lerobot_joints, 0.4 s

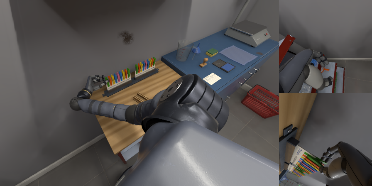R joints 28 9 -26 67 -68 -96 2, 552 -394 132, -40 -91 -5, 91 -40 -1, 14, tips 15 31 125, 24 60 126, 6 61 126, -10 43 56, -22 42 51. L joints 53 67 -55 111 49 -71 53, 551 350 211, 0 0 -100, -98 -19 0, 36, tips 15 -21 124, 24 -72 125, 6 -73 125, -10 -40 66, -21 -39 60. Torso joints 809. Base. Head -58 52. Camera 90 -64 664, 33 -53 -79, -85 -53 0
{"right_j1.pos": 28.1, "right_j2.pos": 9.3, "right_j3.pos": -25.5, "right_j4.pos": 66.9, "right_j5.pos": -68.1, "right_j6.pos": -95.9, "right_j7.pos": 2.0, "right_grip.pos": 15, "right_thumb_x.pos": 15.3, "right_thumb_y.pos": 31.3, "right_thumb_z.pos": 125.0, "right_index_x.pos": 23.7, "right_index_y.pos": 60.1, "right_index_z.pos": 125.7, "right_middle_x.pos": 6.5, "right_middle_y.pos": 60.9, "right_middle_z.pos": 126.0, "right_ring_x.pos": -10.4, "right_ring_y.pos": 43.3, "right_ring_z.pos": 55.9, "right_little_x.pos": -21.9, "right_little_y.pos": 41.7, "right_little_z.pos": 51.0, "left_j1.pos": 53.2, "left_j2.pos": 67.2, "left_j3.pos": -55.0, "left_j4.pos": 110.7, "left_j5.pos": 48.6, "left_j6.pos": -71.4, "left_j7.pos": 53.3, "left_grip.pos": 38, "left_thumb_x.pos": 15.2, "left_thumb_y.pos": -21.1, "left_thumb_z.pos": 123.9, "left_index_x.pos": 23.7, "left_index_y.pos": -72.4, "left_index_z.pos": 125.1, "left_middle_x.pos": 6.4, "left_middle_y.pos": -72.6, "left_middle_z.pos": 125.1, "left_ring_x.pos": -9.9, "left_ring_y.pos": -40.4, "left_ring_z.pos": 66.1, "left_little_x.pos": -21.1, "left_little_y.pos": -39.5, "left_little_z.pos": 59.7, "t1.pos": 808.8, "forward.pos": 0.0, "left.pos": 0.0, "turn_left.pos": 0.0, "pan.pos": -58.2, "tilt.pos": 51.7}

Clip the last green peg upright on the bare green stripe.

{"right_j1.pos": 28.1, "right_j2.pos": 9.2, "right_j3.pos": -25.6, "right_j4.pos": 67.3, "right_j5.pos": -68.2, "right_j6.pos": -96.1, "right_j7.pos": 1.5, "right_grip.pos": 24, "right_thumb_x.pos": 15.3, "right_thumb_y.pos": 26.0, "right_thumb_z.pos": 125.0, "right_index_x.pos": 23.9, "right_index_y.pos": 65.3, "right_index_z.pos": 125.6, "right_middle_x.pos": 6.5, "right_middle_y.pos": 66.0, "right_middle_z.pos": 126.0, "right_ring_x.pos": -10.7, "right_ring_y.pos": 42.9, "right_ring_z.pos": 55.3, "right_little_x.pos": -21.2, "right_little_y.pos": 40.9, "right_little_z.pos": 51.3, "left_j1.pos": 53.2, "left_j2.pos": 67.2, "left_j3.pos": -54.9, "left_j4.pos": 110.7, "left_j5.pos": 48.6, "left_j6.pos": -71.4, "left_j7.pos": 53.3, "left_grip.pos": 38, "left_thumb_x.pos": 15.3, "left_thumb_y.pos": -20.6, "left_thumb_z.pos": 123.9, "left_index_x.pos": 23.7, "left_index_y.pos": -72.3, "left_index_z.pos": 125.0, "left_middle_x.pos": 6.3, "left_middle_y.pos": -72.7, "left_middle_z.pos": 125.1, "left_ring_x.pos": -10.0, "left_ring_y.pos": -40.5, "left_ring_z.pos": 65.7, "left_little_x.pos": -20.7, "left_little_y.pos": -39.5, "left_little_z.pos": 59.7, "t1.pos": 808.7, "forward.pos": 0.0, "left.pos": 0.0, "turn_left.pos": 0.0, "pan.pos": -58.1, "tilt.pos": 51.8}
